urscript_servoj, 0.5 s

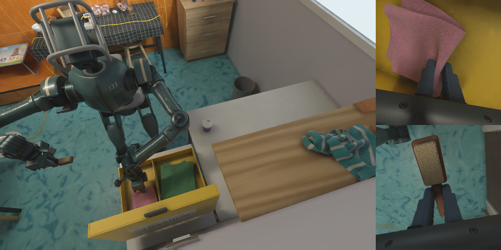R joints 100 70 -82 124 103 -103 -34, 353 -283 980, 0 0 -100, 100 -1 0, 15. L joints 81 22 -95 90 62 -75 -16, 540 58 800, 35 0 -94, -94 -2 -35, 13. Torso joints 316. Base. Camera 759 266 1730, -49 11 -86, 27 96 -3
servoj([1.7527, 1.2172, -1.4261, 2.1610, 1.8018, -1.7941, -0.5855]) # right
rq_move(221) # right
servoj([1.4145, 0.3824, -1.6664, 1.5635, 1.0794, -1.3010, -0.2803]) # left
rq_move(224) # left
set_torso([0.316])
set_base([0.000, 0.000, 0.0000])

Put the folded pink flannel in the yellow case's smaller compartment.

rq_move(255) # right
servoj([1.4195, 0.4169, -1.6648, 1.6894, 1.0619, -1.3487, -0.1994]) # left
